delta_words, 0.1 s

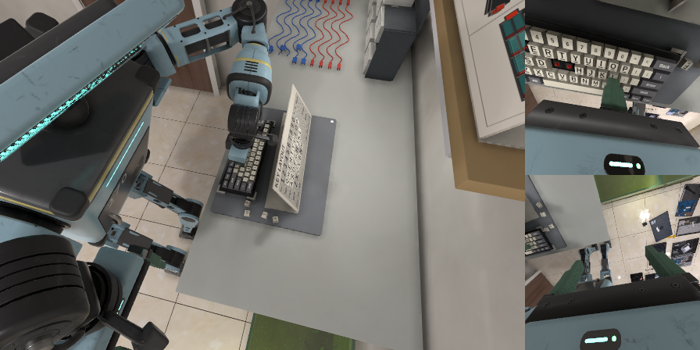R -188 436 16, 0 100 0, -24 0 -97, 110. L -78 720 435, -12 99 3, -24 0 -97, 0. Base. Camera 770, -1 88 47, 100 1 0

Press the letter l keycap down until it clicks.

R up 1 tipaway 0 L left 3 up 12 near 14 cw 9 open 26 B500500500
